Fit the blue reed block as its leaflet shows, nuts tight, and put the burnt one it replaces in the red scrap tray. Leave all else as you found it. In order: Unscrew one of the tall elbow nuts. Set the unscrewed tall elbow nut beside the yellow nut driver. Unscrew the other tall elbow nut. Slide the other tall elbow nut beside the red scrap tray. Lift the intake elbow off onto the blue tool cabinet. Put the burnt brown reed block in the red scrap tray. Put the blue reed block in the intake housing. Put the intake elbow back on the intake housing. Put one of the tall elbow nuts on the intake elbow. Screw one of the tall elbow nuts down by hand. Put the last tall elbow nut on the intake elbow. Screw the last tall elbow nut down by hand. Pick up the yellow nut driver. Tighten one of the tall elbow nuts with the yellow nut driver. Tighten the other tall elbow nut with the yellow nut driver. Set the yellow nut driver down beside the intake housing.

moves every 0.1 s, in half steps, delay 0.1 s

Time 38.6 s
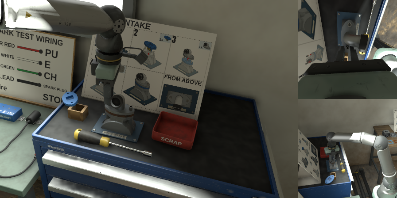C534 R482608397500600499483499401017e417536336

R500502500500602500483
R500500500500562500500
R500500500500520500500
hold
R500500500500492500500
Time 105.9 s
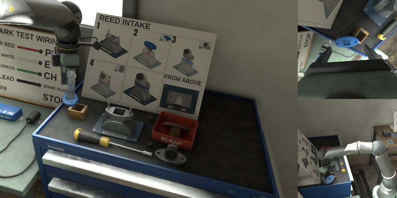C534 R446616416496599484543488411104e409538345

R500532496
R500526498
R500516500
hold
hold
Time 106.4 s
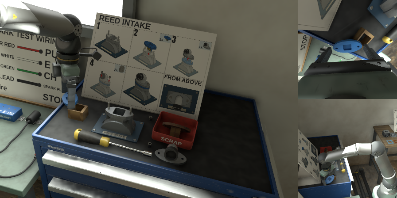C534 R446623415496599484543488411104e410539347

R500500498500500500460
R500500500500500500460
R500500500500500500460
R500500500500500500490
R500500500500500500490
R500500500500500500490
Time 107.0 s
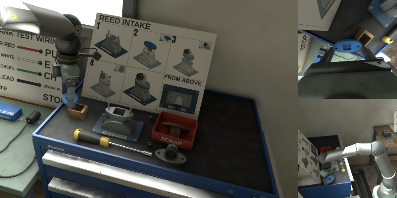C534 R446623415496599484543488411087e410539347

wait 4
R498488500
R494472500
R492454502500502500500
R498444500502510500500
R522452489506540494500
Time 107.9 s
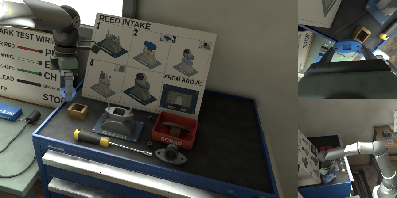C534 R445615416496599485542488410087e409538345

R547464480510570488500
R559468478512582488500
R561464476514582489500
R561462476514582493500
R563464476514586495500
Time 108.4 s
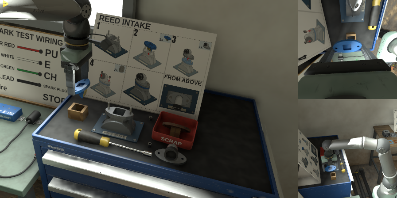C534 R458605410498600497474497403087e409535338

R567474474516592497500
R571482471518596499500
R573486471520598503500
R573486471520598507500
R571484471522596511500
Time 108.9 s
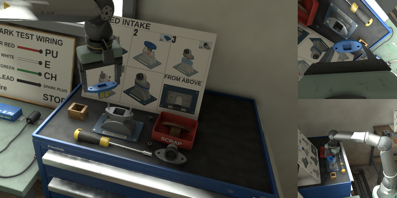C534 R478599403503599514408508462087e411534332

R565486474520590513500
R547502480514564509500
R526518489508534504500
R510516496502514502500
hold
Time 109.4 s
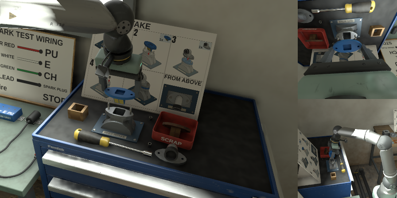C534 R491599397506597525403500522087e413534331

hold
hold
hold
R498514502500500492500
R496528502497500486500
R496530502495500486500
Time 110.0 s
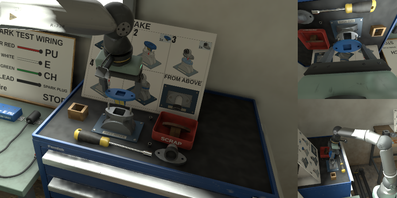C534 R491600397508597525403502522087e412534331

R498526502496502488500
R498516500498502492500
R498508498
R498504500
R496502502
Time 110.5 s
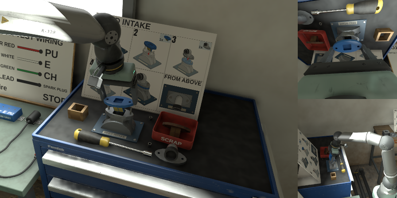C534 R490606398517596522403512523087e410533329

hold
R494500500
R496502500502500506500
R498504500502498512500
R502506500503498516500
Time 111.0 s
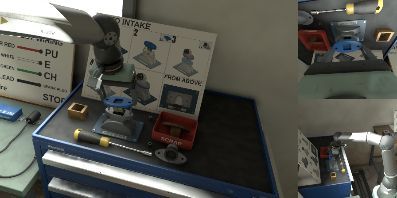C534 R490607398517596523403511523087e410533329

R504506500505500518500
R502508500e509506522
R500510500500500506500
R498506500500500502500
hold
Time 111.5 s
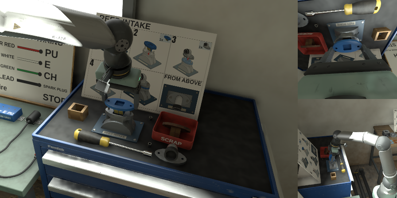C534 R490609398506597525403500523087e413535334

hold
R500510500
R500522500
R500526500
R500522500
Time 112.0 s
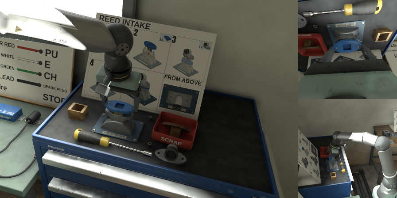C534 R491611398506597525403500523087e413535335

R500512500
hold
hold
R500506500500500502515
hold
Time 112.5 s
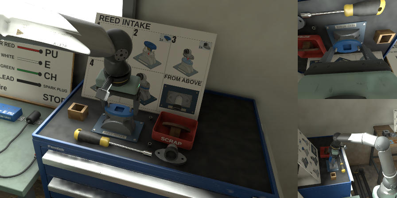C534 R491614398506597525403500523087e413535335

R500504500
hold
hold
hold
R498472498
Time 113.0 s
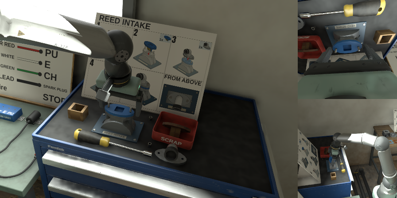C534 R490615398505597525403499523102e414535335

R500448494500500500460
R509444480504500498460
R525454465510500498467
R544470442516500497500
R559490428522500495500
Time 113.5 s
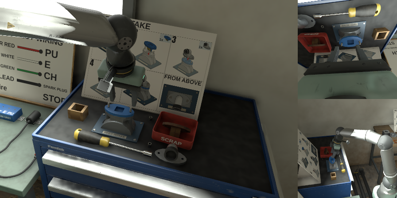C534 R496602390507595532403499523054e413533328

R565500422524500493500
R565502420524500493500
R565500422524498493500
R565500420526500493500
R563500420524500495500
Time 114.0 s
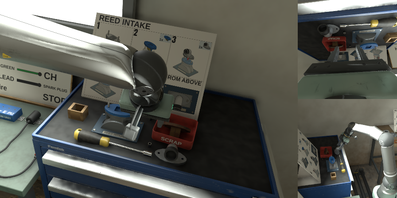C534 R512602370511585551402500522054e417533324

R561498426522500495500
R550500442518500495500
R534500457514500495500
R517500477
R506500494
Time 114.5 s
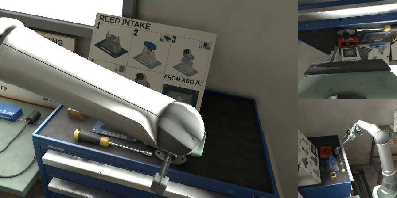C534 R526602353515575565402500522054e429536325

R500500500500500500500
hold
hold
hold
R502520508
R503540516
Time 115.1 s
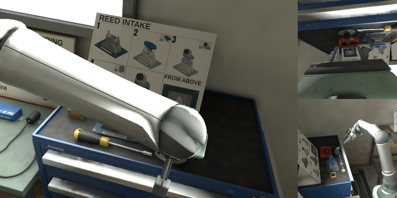C534 R526602353515574565402500522054e430537325

R505550520500498500500
R505552520
R507548520
R505538518
R503530516
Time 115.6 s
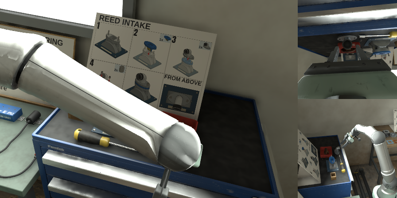C534 R527615358514574565402500521054e434539329

R503522514
R502512510
R500506504
R500502502
hold
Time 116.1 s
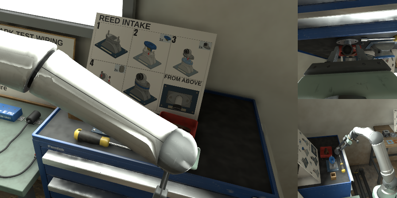C534 R528620361514574565402500521054e436541331

R500500500500498500460
R500500500500498500460
R500500500500500500466
hold
hold
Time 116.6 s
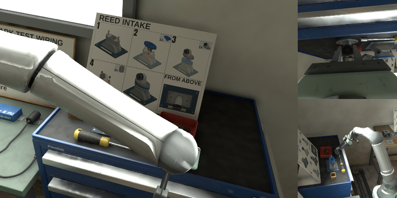C534 R528620362514574565402500521034e436541331

hold
R498476500
R492452502
R468446511
R443452520
R423456527
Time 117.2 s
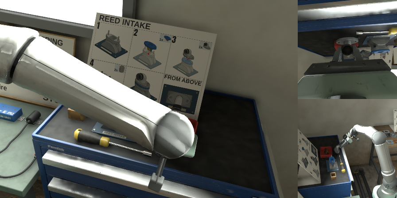C534 R523611363514575565402500521034e431538328

R413458529
R411460529
R411460529
R422460543500502502500
R434460558
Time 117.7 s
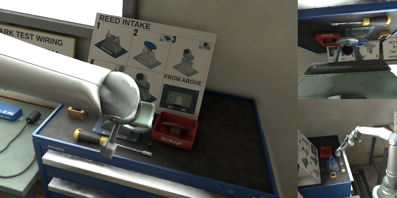C534 R497598373515575565402500522034e406530308

R453464570
R467472569502500500500
R480494551
R491512526
R496512510
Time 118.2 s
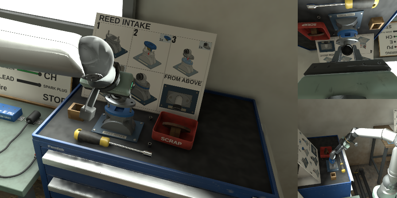C534 R489594387515574565402500522034e403530305

hold
R500500500
hold
hold
hold
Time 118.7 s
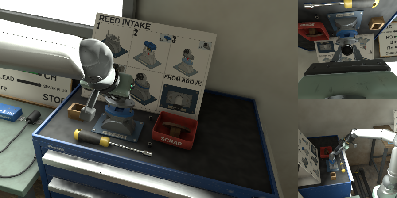C534 R488595388515574565402500522034e403530306

R500506498
R500514498500498500500
R500516500
R500514500
hold
